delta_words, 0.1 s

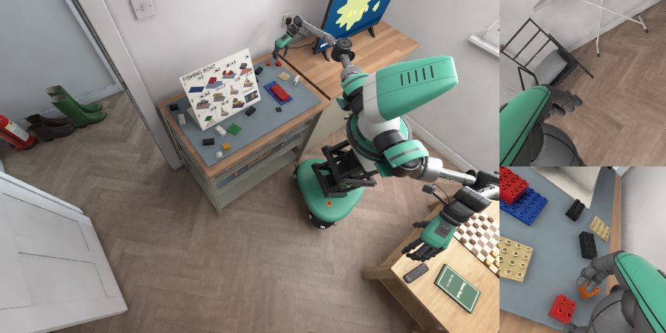R 248 975 1352, 0 100 0, -88 0 -47, 48, tips 15 15 124, 24 78 125, 6 79 125, -10 40 66, -21 39 60. L 605 789 140, 0 100 -1, 58 0 82, 96, tips 15 12 123, 21 -106 124, 4 -106 125, -13 -107 122, -28 -104 102. Base. Camera 1054, 4 88 46, 100 -4 0

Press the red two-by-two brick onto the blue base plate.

R right 0 tipaway 0 open 1t500500500i500500500m500500500r499500500l500501500 L right 0 B500500500
